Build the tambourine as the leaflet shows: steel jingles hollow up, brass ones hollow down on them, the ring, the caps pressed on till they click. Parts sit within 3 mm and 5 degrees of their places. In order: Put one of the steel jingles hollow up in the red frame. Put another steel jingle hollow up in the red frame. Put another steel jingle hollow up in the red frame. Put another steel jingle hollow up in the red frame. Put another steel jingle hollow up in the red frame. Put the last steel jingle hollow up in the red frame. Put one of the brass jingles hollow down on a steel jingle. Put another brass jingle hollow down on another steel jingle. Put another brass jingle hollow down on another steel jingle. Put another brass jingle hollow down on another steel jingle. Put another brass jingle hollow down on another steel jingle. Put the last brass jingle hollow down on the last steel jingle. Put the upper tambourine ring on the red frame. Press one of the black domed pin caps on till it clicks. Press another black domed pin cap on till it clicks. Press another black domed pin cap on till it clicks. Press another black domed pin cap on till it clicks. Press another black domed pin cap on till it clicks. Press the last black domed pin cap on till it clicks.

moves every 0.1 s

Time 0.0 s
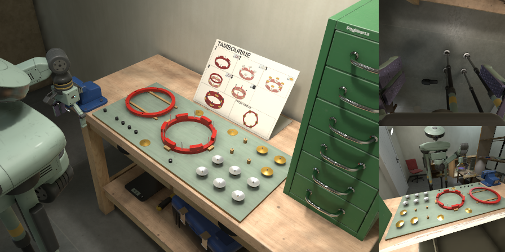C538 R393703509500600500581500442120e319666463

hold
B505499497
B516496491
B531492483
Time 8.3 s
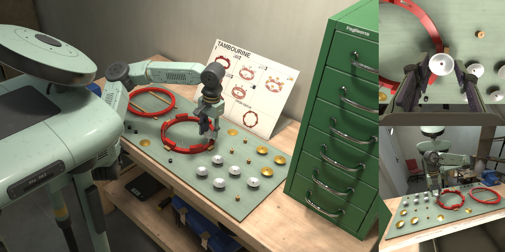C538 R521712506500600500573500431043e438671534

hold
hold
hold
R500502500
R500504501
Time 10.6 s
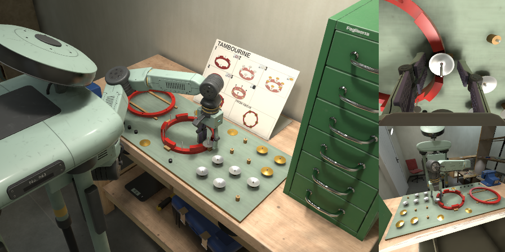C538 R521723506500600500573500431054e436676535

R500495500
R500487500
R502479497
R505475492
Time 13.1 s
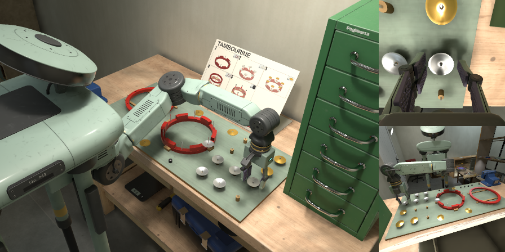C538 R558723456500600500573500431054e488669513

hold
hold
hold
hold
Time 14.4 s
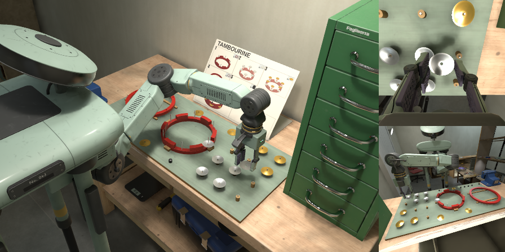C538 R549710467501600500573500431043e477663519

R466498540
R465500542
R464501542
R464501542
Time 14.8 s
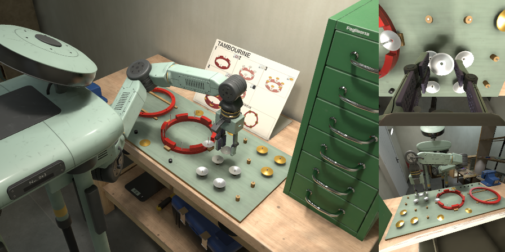C538 R534709484501600500573500431043e456665529

R465501542
R465500541
R464500542
R465500541e454506504
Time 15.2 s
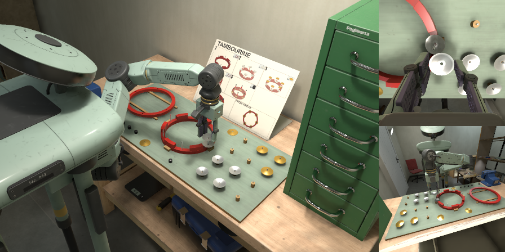C538 R518709502501600500573500431043e436671534

R465500542e450494497
R465500541e453495494
R464500542e456501493
R465500542e458495489
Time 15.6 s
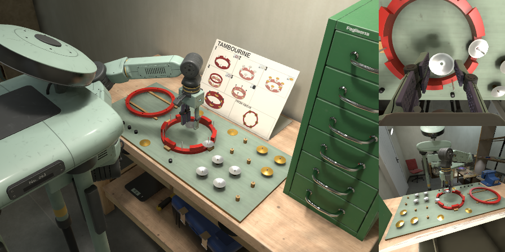C538 R502710521500600500573500431043e414670532

R466500541e462495488
R467500539e468503491
R468502538
R477505528
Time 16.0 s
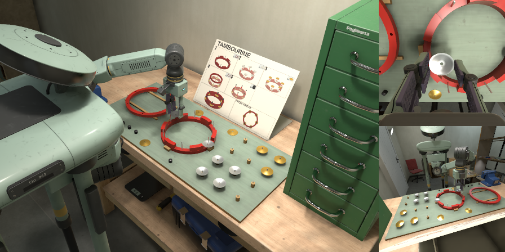C538 R487710538500600500573499431043e400671527

R485507517
R494505508
hold
hold
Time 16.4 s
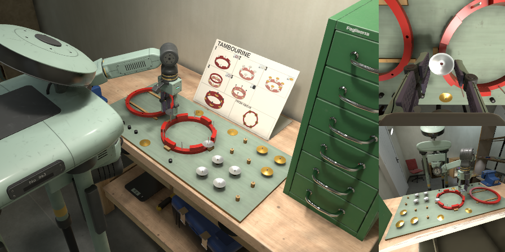C538 R483712543500600500573500431043e397673527

R500500499
hold
R500502500
R501504500
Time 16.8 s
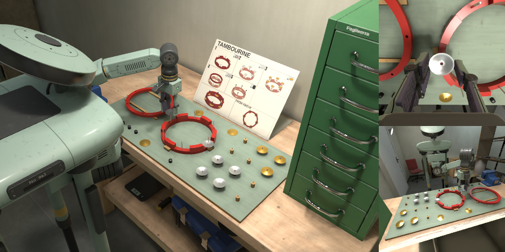C538 R483712543500600500573500431043e397673527

R501506499
R500509499
R500513500
R500517500
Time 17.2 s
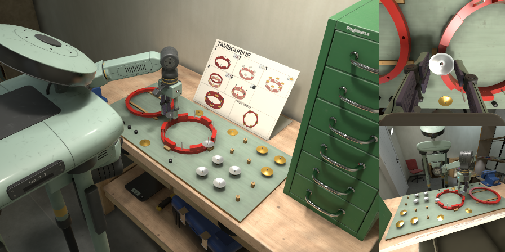C538 R483716542500600500573500431043e396675527

R500517500
R500514500
R500509500
R500505500
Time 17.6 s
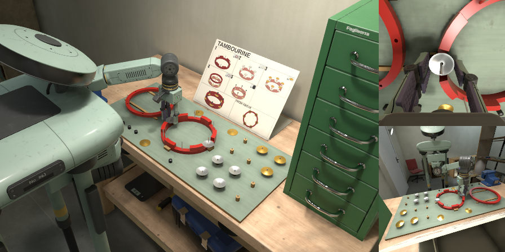C538 R483722542500600500573500431043e395679528

R500503500
hold
hold
R500500500500500500511
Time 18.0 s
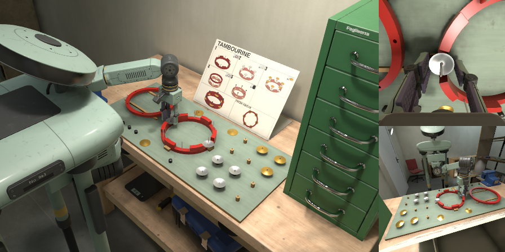C538 R483723542500600500573500431043e395679528

hold
hold
hold
R500498500
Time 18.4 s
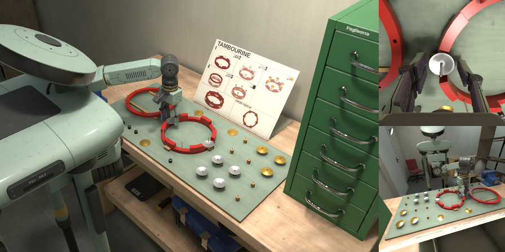C538 R483723542500600500573500431054e395679528

R500490500
R501481499500499500500
R504475494500495500500
R509474487500491500500
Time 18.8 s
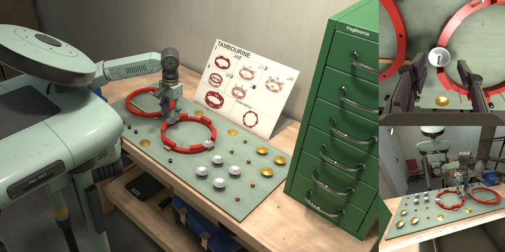C538 R484714541500600500576500435054e397675527

R517481478500488500500
R524487470500486500500
R528494465500484500500e523479501
R530498462499482500500e526478500
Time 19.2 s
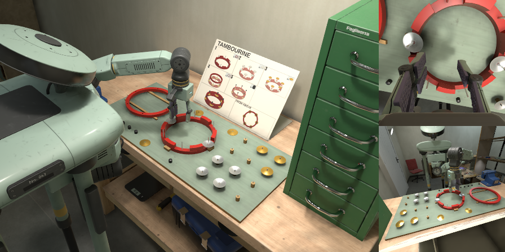C538 R495710527500600501589501454054e405666528

R529500462499482500500
R528500463500482500500e530492504
R528500463500482499500e533499506
R529500463499482499500e536503507
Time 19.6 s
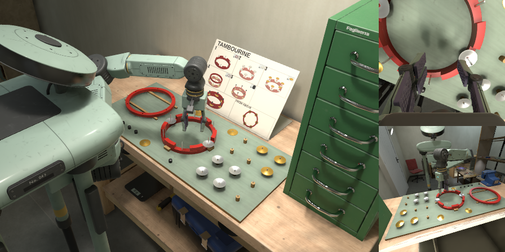C538 R508710511500600501598501481054e419661529

R528500464499482499500e538502505
R528501464500482499500e540503503
R529502462500482500500e543503501
R529505462499483500500e542498497
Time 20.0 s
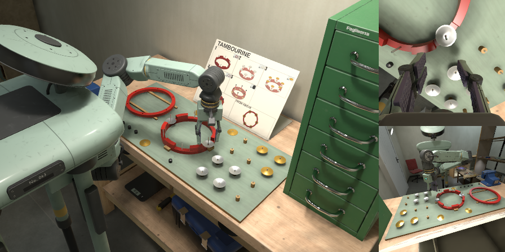C538 R521710494499600500600501508054e437662531

R525511468499485499500e537506498
R520516474500487499500e531512500
R513521484500490499500
R506523491500492500500
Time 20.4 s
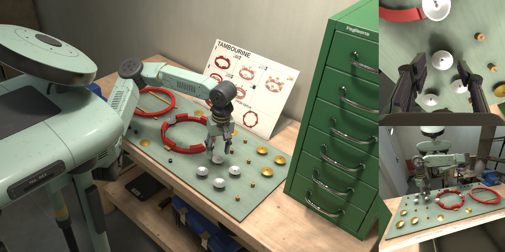C538 R529718485500600501597500526054e451664530

R502519496
R501513500
R500507501499500499500
hold
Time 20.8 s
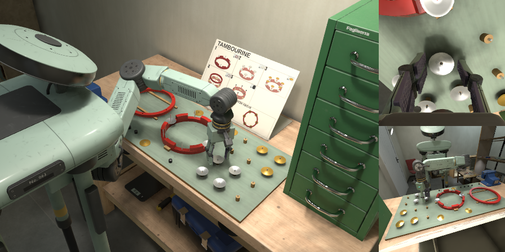C538 R529723484500600500596500528054e452667531

hold
hold
R500500500500500500486
hold
hold
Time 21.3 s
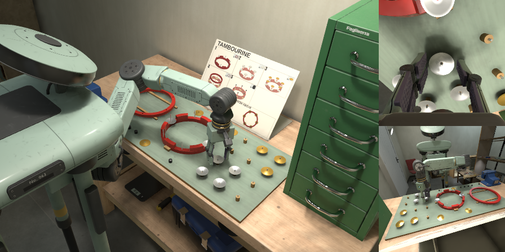C538 R529723484500600500596500528048e452667531

hold
R500498500
R500491500
R500484502
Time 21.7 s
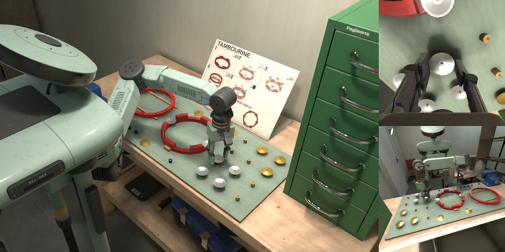C538 R529721484500600500596500528043e451666530

R500478508
R500476515
R499481525
R499487535
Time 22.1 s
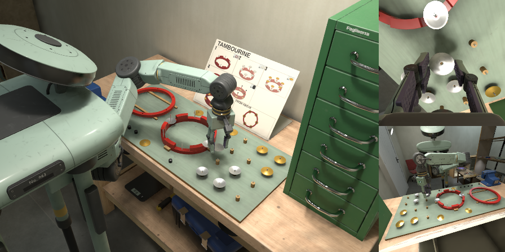C538 R529712491500600500596500528043e448664530

R499493543
R499497547
R499500549
R499501551
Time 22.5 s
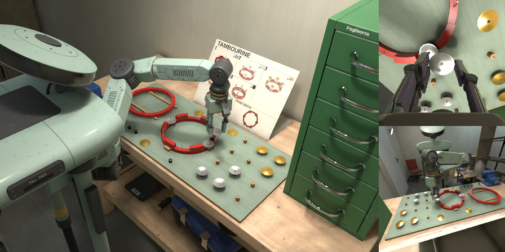C538 R528710511500600499596500528043e442667532

R499501548501500500500
R499502544
R499505533
R500507519
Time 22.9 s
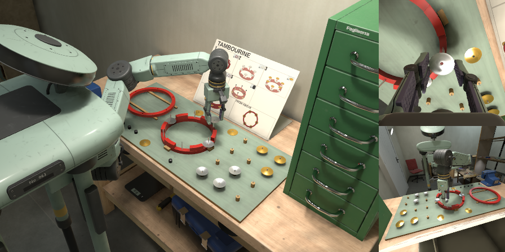C538 R527711530500600499596500528043e439670533

R500505508
hold
hold
hold
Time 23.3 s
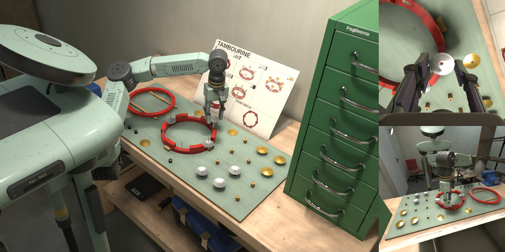C538 R527712532500600500596500528043e439670534

R500502500
R500504501
R500507501
R500509500
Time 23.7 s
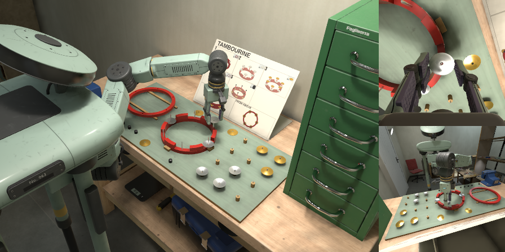C538 R527714532500600500596500528043e439671534

R500513500
R500517500
R500517500
R499514500
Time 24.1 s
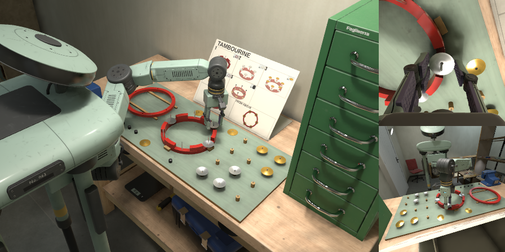C538 R527720532500600500596500528043e438674535

R499509500
R500505500
hold
R500501500
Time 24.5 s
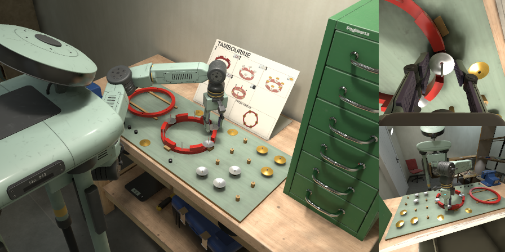C538 R527723532500600500596500528043e438676535

hold
hold
R500500500500500500511
hold
hold
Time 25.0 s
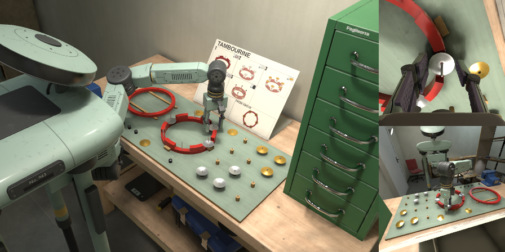C538 R527723532500600500596500528052e437676535

hold
hold
hold
R500495500
R500486500
